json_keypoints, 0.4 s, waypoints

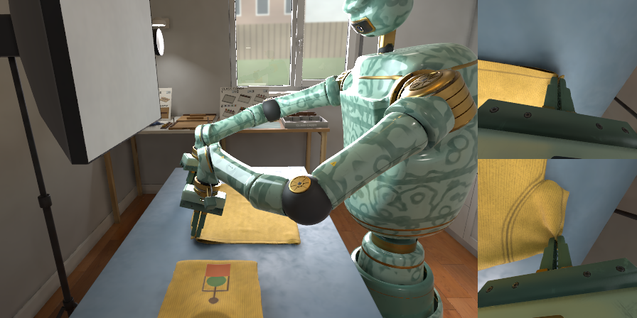R 667 -201 29, 37 0 -93, 79 53 31, 4. L 587 119 30, 26 0 -97, 97 1 26, 3. Base. Camera 439 844 461, 4 -95 -30, -100 -3 -2
{"right": {"points": [622.3, -200.8, 140.2, 657.4, -207.6, 25.1, 676.5, -195.0, 32.6]}, "left": {"points": [556.4, 119.1, 146.3, 598.4, 119.2, 33.3, 576.5, 118.9, 27.4]}, "base": [0.0, 0.0, 0.000]}

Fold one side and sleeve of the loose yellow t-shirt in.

{"right": {"points": [614.5, -201.0, 140.7, 653.7, -208.3, 26.8, 674.2, -195.3, 35.9]}, "left": {"points": [554.0, 118.6, 146.1, 596.7, 119.2, 33.4, 577.4, 119.0, 27.9]}}
